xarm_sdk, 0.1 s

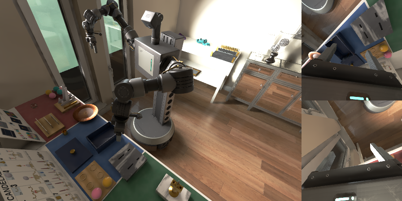R 381 -505 286, 0 0 -100, 0 100 0, 110. L 556 403 207, 6 -17 -98, 59 80 -10, 90. Camera 699 838 833, -45 -59 -67, -82 57 5
right.set_servo_cartesian([381.4, -504.6, 285.6, 179.9, 0.0, -180.0])
right.set_gripper_position(850)
left.set_servo_cartesian([556.2, 403.4, 206.9, -174.1, 8.8, 144.7])
left.set_gripper_position(695)

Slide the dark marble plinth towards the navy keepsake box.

right.set_servo_cartesian([381.2, -504.6, 285.4, 180.0, 0.0, -180.0])
left.set_servo_cartesian([545.8, 453.6, 160.6, -175.7, 12.3, 128.9])
